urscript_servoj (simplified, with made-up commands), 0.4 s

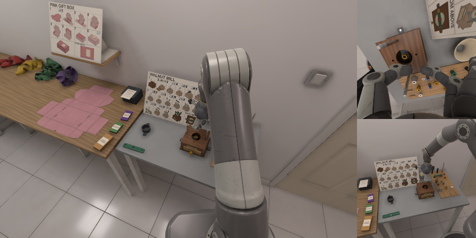R joints -8 42 -13 96 0 51 19, 639 -16 147, 0 2 -100, 72 -70 -2, 17, tips 0 -21 158, 30 124 157, 0 19 160, -30 125 157. Torso joints 812. Base. Camera 19 152 900, 67 -4 -74, -6 -100 0
servoj([-0.1310, 0.7273, -0.2252, 1.6773, 0.0049, 0.8966, 0.3232])
rq_move(227)
set_thumb([0.000, -0.021, 0.158])
set_index([0.030, 0.124, 0.157])
set_middle([0.000, 0.019, 0.160])
set_ring([-0.030, 0.125, 0.157])
set_torso([0.812])
set_base([0.000, 0.000, 0.0000])

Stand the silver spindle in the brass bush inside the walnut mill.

servoj([-0.1317, 0.7263, -0.2258, 1.6788, 0.0058, 0.8948, 0.3245])
rq_move(80)
set_thumb([0.000, -0.073, 0.179])
set_middle([0.000, 0.072, 0.181])
set_ring([-0.030, 0.124, 0.157])
set_base([0.000, 0.000, 0.0004])
